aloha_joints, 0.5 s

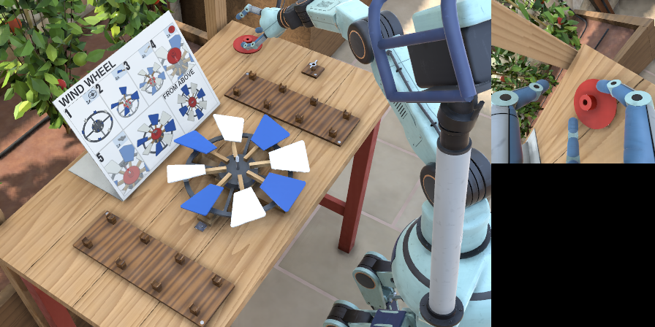R joints 33 50 58 76 33 91, 730 -349 55, 83 3 -56, -56 -2 -83, 82, tips 0 -50 146, 42 25 146, -42 24 146. Torso joints 172. Base. Camera -113 916 1157, 37 -54 -75, -84 -55 -2
[0.578, 0.877, 1.021, 1.321, 0.572, 1.590, 0.57, 0.000, -0.050, 0.146, 0.042, 0.025, 0.146, -0.042, 0.024, 0.146, 0.172, 0.000, 0.000, 0.000]

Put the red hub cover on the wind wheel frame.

[0.576, 0.887, 1.016, 1.328, 0.576, 1.577, 0.41, 0.000, -0.038, 0.146, 0.032, 0.019, 0.146, -0.032, 0.018, 0.146, 0.172, 0.000, 0.000, 0.000]
